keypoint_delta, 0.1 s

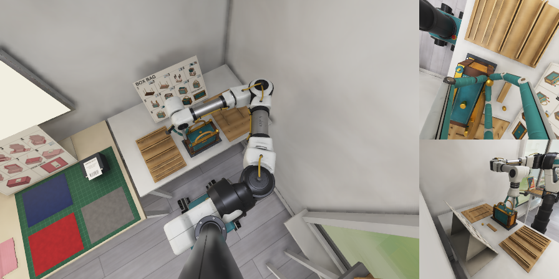R -152 961 403, 0 100 -1, -37 1 93, 13, tips 0 -12 197, 11 1 198, -14 6 199. Base. Camera 1106, 0 93 36, 100 0 0

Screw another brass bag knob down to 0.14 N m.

R501499501496501514504500489t500500500i497501499m502498500 B500500500
